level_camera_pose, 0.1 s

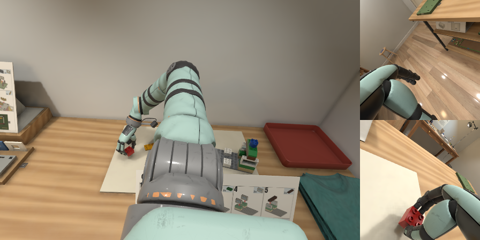R -183 588 516, 0 100 0, -65 0 -76, 30, tips 13 16 104, 20 59 105, 6 58 106. L -296 524 -211, 5 100 -1, 99 -5 -11, 81, tips 13 10 103, 18 -89 104, 3 -89 105. Base. Head -84 38. Camera 1445, 4 62 78, 100 -7 0
R454647379500600500435500424030t500500500i500500500m500500500 L426631197505600499599495489081t500500500i500500500m500500500 B500500500 E500500

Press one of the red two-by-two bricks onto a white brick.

R464644378500600500418500442012t501517496i499491498m500495497
